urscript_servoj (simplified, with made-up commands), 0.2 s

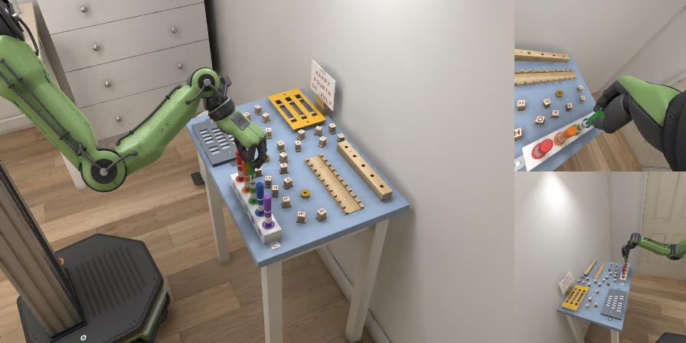R joints 14 34 104 -101 59, 492 -425 184, -1 -3 -100, 46 -89 2, 11, tips 15 33 124, 23 59 126, 6 59 125, -10 43 56. Torso joints 777. Base. Camera 102 -1155 927, 35 64 -69, 85 -52 -4
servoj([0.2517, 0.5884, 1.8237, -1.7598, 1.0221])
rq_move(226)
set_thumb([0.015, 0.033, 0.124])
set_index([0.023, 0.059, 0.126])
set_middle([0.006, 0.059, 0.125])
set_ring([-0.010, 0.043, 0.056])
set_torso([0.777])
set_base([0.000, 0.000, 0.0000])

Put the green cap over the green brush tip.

servoj([0.2295, 0.5896, 1.8244, -1.7302, 1.0705])
rq_move(255)
set_thumb([0.015, 0.041, 0.122])
set_index([0.023, 0.054, 0.124])
set_middle([0.006, 0.054, 0.123])
set_ring([-0.010, 0.043, 0.055])
set_base([0.000, 0.000, -0.0002])
